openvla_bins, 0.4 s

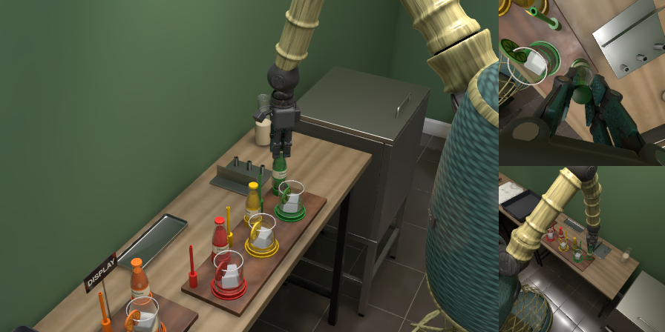R 88 -49 1713, -1 82 57, -17 -57 81, 22. Base. Camera 1946, 0 -82 -57

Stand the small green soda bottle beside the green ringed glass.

130 128 128 128 128 128 31 128 128 128
